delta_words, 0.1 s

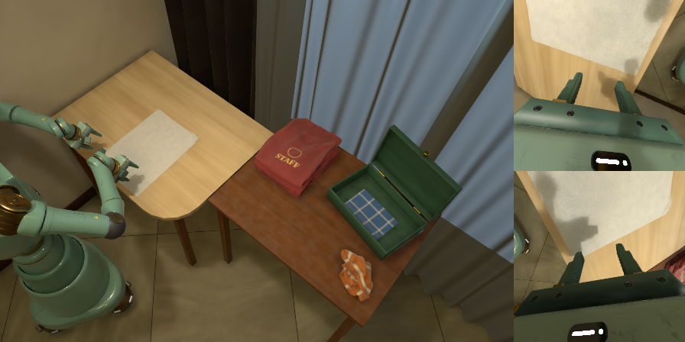R -516 1505 944, 30 88 36, 58 -47 66, 59. L -707 1506 1112, 31 88 35, -58 47 -66, 60. Base. Camera 1615, 1 84 54, 100 -2 0

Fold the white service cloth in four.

R left 15 down 11 near 23 tipaway 2 tipright 2 open 5 L left 15 down 11 near 24 tipaway 2 tipright 2 open 4 B500500500
